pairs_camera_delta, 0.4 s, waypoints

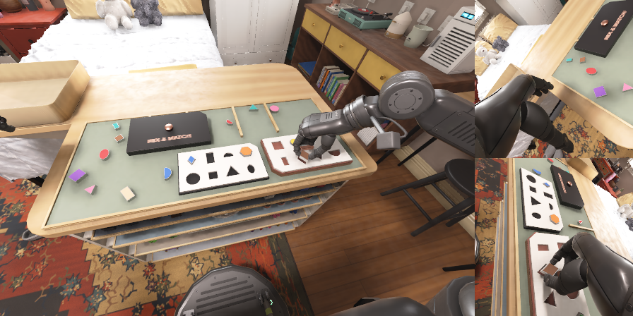R 181 -12 477, -3 61 79, -93 -31 20, 9, tips 15 30 124, 15 63 125, 6 45 63, -10 43 56, -22 42 51. L -494 -20 334, -4 60 80, -22 77 -59, 96, tips 15 12 123, 21 -106 124, 4 -106 125, -13 -107 122, -28 -104 102. Base. Camera 417, 4 -60 -80

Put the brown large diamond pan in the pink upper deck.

R: position x=+0 y=+2 z=+3 rotation rx=+0.1 ry=+0.0 rz=-0.1 grip=-9 thumb thumb_x=+1 thumb_y=+9 thumb_z=-2 index index_x=+1 index_y=-8 index_z=-2 middle middle_x=+0 middle_y=+0 middle_z=+0 ring ring_x=+0 ring_y=+0 ring_z=+0 little little_x=+0 little_y=+0 little_z=+0 | L: position x=+0 y=+0 z=+0 middle middle_x=+0 middle_y=+3 middle_z=+0 ring ring_x=+0 ring_y=+1 ring_z=+0 | base forward=+0 left=+0 turn_left=+0.0
